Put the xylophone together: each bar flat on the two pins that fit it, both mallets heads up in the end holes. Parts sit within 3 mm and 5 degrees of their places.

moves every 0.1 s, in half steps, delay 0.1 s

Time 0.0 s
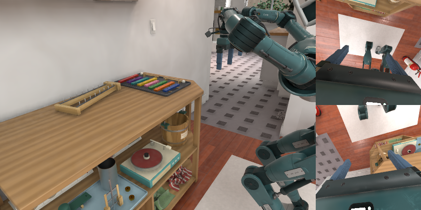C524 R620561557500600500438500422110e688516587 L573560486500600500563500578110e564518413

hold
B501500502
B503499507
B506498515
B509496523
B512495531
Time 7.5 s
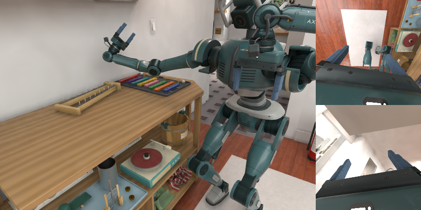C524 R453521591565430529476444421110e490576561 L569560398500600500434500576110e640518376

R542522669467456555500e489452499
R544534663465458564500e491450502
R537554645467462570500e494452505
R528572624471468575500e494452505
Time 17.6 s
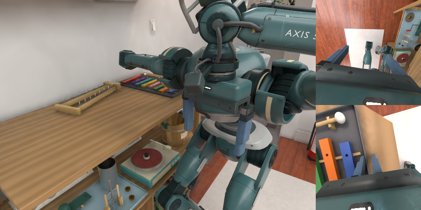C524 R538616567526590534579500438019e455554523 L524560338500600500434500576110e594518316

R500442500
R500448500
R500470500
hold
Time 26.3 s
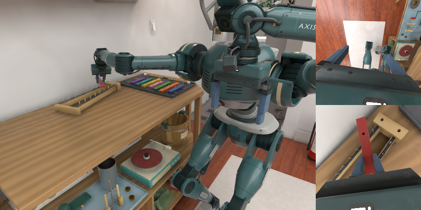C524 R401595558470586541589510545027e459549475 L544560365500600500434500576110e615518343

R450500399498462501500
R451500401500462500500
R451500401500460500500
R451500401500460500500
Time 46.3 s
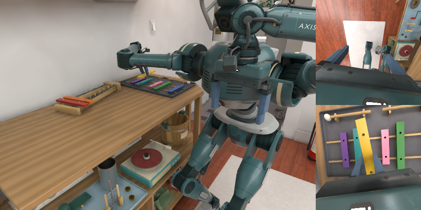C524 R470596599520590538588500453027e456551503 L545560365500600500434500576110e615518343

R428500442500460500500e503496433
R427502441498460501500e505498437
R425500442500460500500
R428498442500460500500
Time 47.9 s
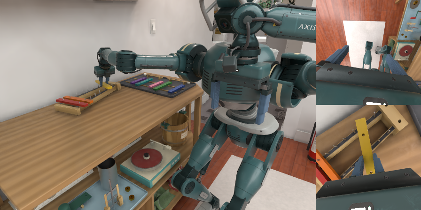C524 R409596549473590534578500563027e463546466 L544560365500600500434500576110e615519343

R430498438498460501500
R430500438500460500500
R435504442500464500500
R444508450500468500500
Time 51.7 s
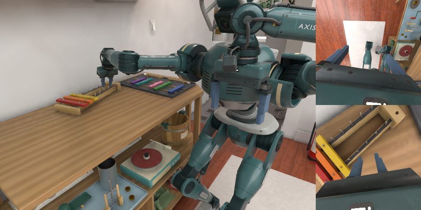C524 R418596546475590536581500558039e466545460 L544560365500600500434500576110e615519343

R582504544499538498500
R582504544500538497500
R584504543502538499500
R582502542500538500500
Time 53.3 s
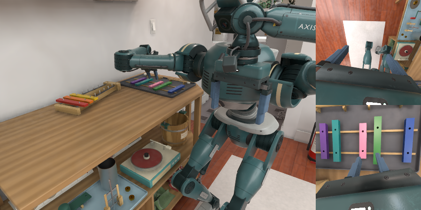C524 R488598581519590538588501453042e456549489 L544560365500600500434500576110e615519343

R547534524500522500500
R527542511500514500500
R511540504
R502530499
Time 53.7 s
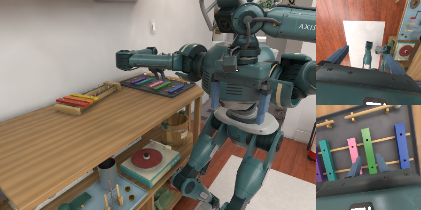C524 R499604587526590534579501439042e455551499 L544560365500600500434500576110e615519343

R500516500
hold
hold
hold
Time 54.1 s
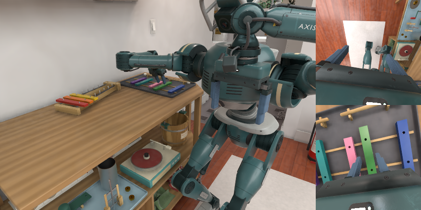C524 R499609587526590534579501438042e455552500 L544560365500600500434500576110e615519343

hold
R499512498499500498500
R500524497
R502528499
R500524500
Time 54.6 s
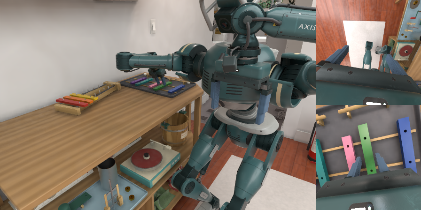C524 R499612586526590534579500438042e455552500 L544560365500600500434500576110e615519343

R500514500
hold
R500500500
R500500500500500500460
R500500500500500500460
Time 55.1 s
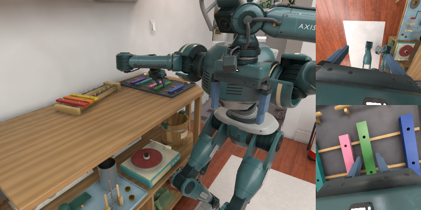C524 R499614587527590534579500438042e455553500 L544560365500600500434500576110e615519343

R500500500500500500460
R500500500500500500467
hold
hold
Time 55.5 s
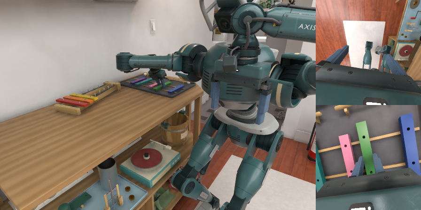C524 R499614587527590534579500438027e455553500 L544560365500600500434500576110e615519343

R500496500
R500474500
R497448500
R485424494500494500500
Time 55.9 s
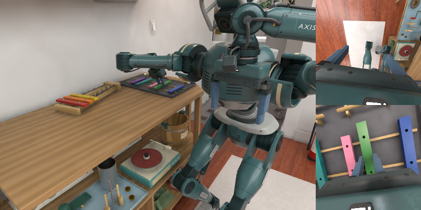C524 R499611587526590534579500439027e455553500 L544560365500600500434500576110e615519343

R467414488500484500500
R444436478500472500500
R425470471499464498500
R417494467500462500500
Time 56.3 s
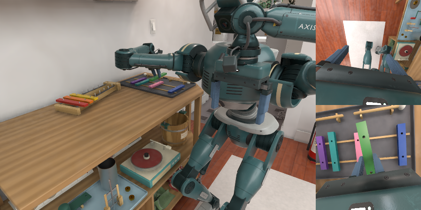C524 R491596583521590537587500450027e456548493 L545560365500600500434500576110e615519343

R414500467500460500500
R416500465500460500500
R416500465500460500500
R413500465498460501500
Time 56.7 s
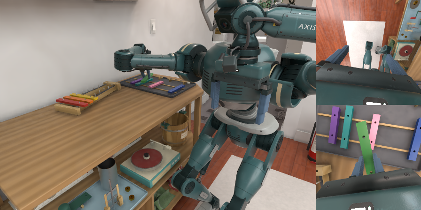C524 R473596576511590542597499477027e458547480 L544560365500600500434500576110e615519343

R413500465498460501500
R414500464500460500500
R416500465501460502500
R416500465500460503500
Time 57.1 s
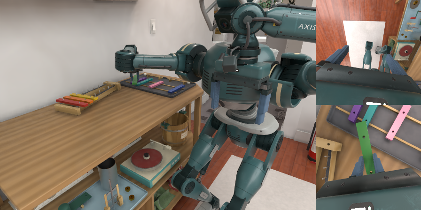C524 R455596568498590543600499506027e461546471 L544560365500600500434500576110e615519343

R417500464498460501500
R416500463500460500500
R415500461500460500500
R414500464500460500500
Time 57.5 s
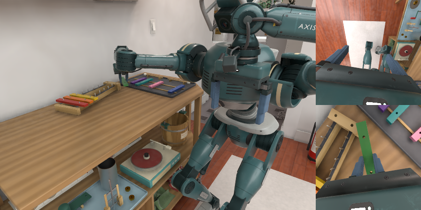C524 R437596561486590541594499535027e463545466 L544560365500600500434500576110e615519343

R414500464498460501500
R416500463498460501500
R417500461500460503500
R417500461500460503500
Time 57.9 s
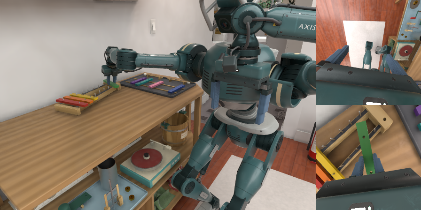C524 R419596553475591534580499560027e463544466 L544560365500600500434500576110e615519343

R415498461500460500500
R416498460500460500500
R417500461498460501500
R424502463500462503500
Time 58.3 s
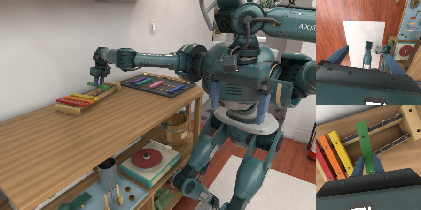C524 R401596544466591526559499581027e462543468 L544560365500600500434500576110e615519343

R435506470500468503500
R461516480500480500500
R487522493
R499516498
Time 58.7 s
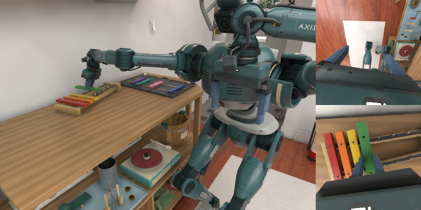C524 R390598539462591519542499591027e460544473 L544560365500600500434500576110e615519343

R501508502
hold
hold
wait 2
R500508500500500503500
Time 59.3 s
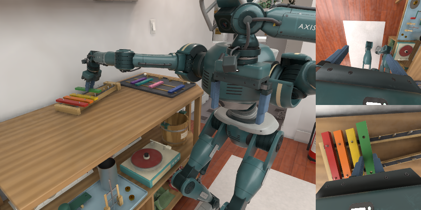C524 R390600539462591519543499590027e460545473 L544560365500600500434500576110e615519343

R501516502
R501520502
R500520500
R500524500
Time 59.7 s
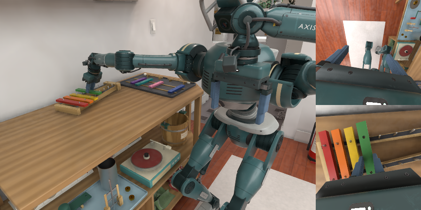C524 R390603539461590518543500591027e460546472 L544560365500600500434500576110e615519343

R500524500
R500516500
hold
hold
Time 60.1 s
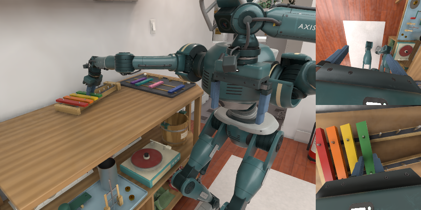C524 R390607539461590519543500591027e460548473 L544560365500600500434500576110e615519343

R500502500500500500510
R500502500500500500509
hold
hold
R500494500
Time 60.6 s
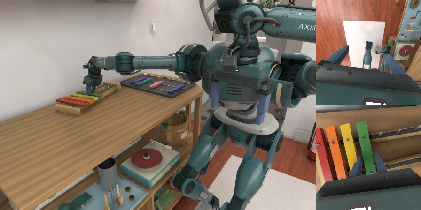C524 R390608539461590519542500591036e460549473 L544560365500600500434500576110e615519343

R500476500
R503456503500502500500
R515442516500512500500
R531444532500522500500
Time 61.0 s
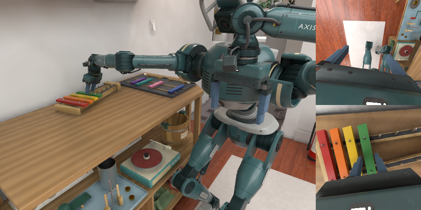C524 R390603540461590519543500590036e460546472 L544560365500600500434500576110e615519343

R543466547500530500500
R551490554500536500500
R554502557500538500500
R554504557500538500500
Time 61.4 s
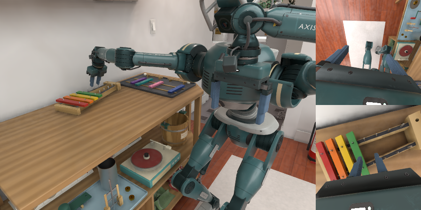C524 R399595548465590526560500580036e460543473 L544560365500600500434500576110e615519343

R556504557500538500500
R556504557502538499503
R555502556500538497500
R555502556499538498500
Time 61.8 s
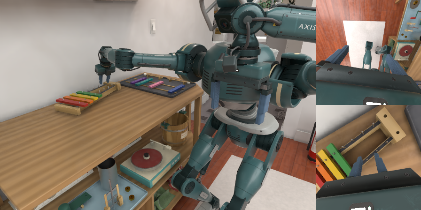C524 R410596560473590534580501560039e459545475 L544560365500600500434500576110e615519343

R555504556500538500500
R557504554500536500500
R557502554500536500500
R557502554500538500500
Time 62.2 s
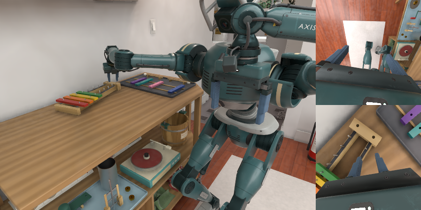C524 R422597572483590540593501537039e458547480 L544560365500600500434500576110e615519343

R555504556502538499500
R554504554499538498500
R555502553499538498500
R557502552500538500500
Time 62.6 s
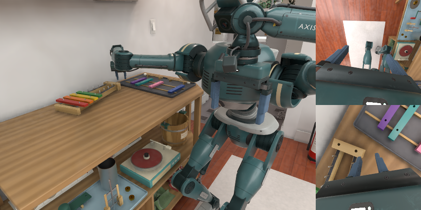C524 R434597583495590543600501510039e456549488 L544560365500600500434500576110e615519343

R557502552502538499500
R555502553500536500500
R555504553500536500500
R555504553500538500503
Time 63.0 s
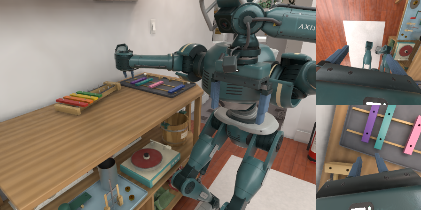C524 R445598594507590542598501482039e455551498 L544560365500600500434500576110e615519343

R555502553500538500500
R557502552500538500500
R556504550500536500500
R552510545499534498500
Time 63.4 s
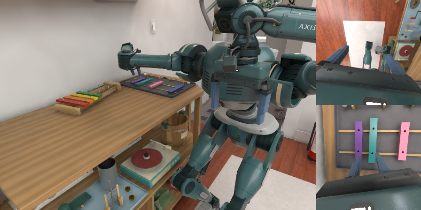C524 R457598606518591538590501456042e456553510 L544560365500600500434500576110e615519343

R539526535500526500500
R524540524500518500500
R512542511
R503536503
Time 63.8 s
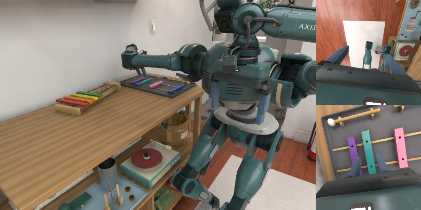C524 R466603613525591534579501439042e459555520 L544560365500600500434500576110e615519343

R500522500
R500510500500500500500
hold
hold
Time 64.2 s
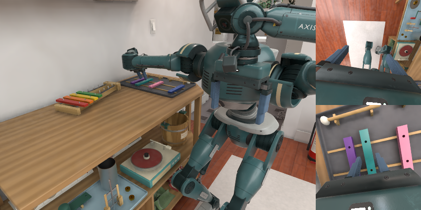C524 R466608614525591533579501439042e459557521 L544560365500600500434500576110e615519343

hold
R499512498502500499500
R497524497
R497528497
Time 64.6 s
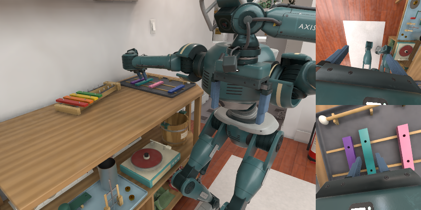C524 R466610613526590534579500438042e459557521 L545560365500600500434500576110e615519343

R499526498
R500516500
hold
hold
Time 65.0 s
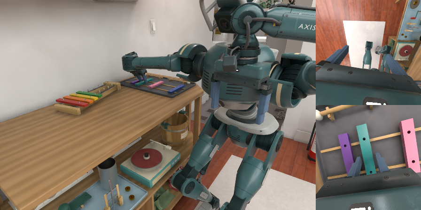C524 R466615613526590534579500438042e459559520 L544560365500600500434500576110e615519343

R500498500500502500460
R500500500500502500460
R500500500500500500463
hold
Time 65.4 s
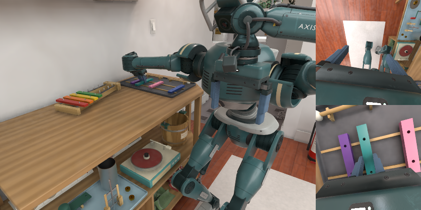C524 R466614613526590534578500438028e459559521 L544560365500600500434500576110e615519343

R500496500
R500476500
R497448500
R489422493499492498500
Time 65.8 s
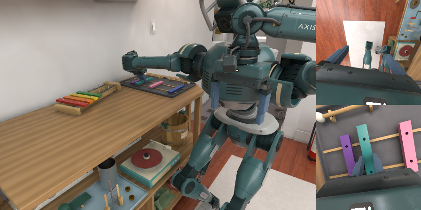C524 R466611613526590534578500438027e459558520 L544560365500600500434500576110e615519343

R479412484499484498500
R464436468500474500500
R452470459500466500500
R444492456500460500500
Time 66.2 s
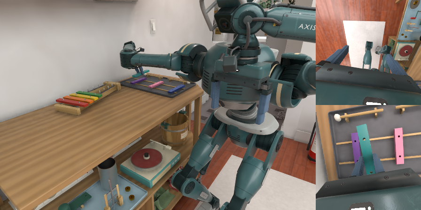C524 R460596609521590537586500450027e457553516 L545560365500600500434500576110e615519343

R442498454500460500500
R444500453500460500500e493498444
R444502453500460500500
R444502453500460500500
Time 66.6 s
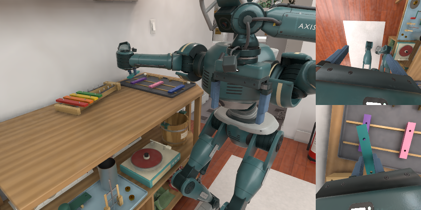C524 R448596599510590542597500477027e456551504 L544560365500600500434500576110e615518343

R443502451500460500500
R444498453500460500500
R444500453498460501500
R445500451498460501500
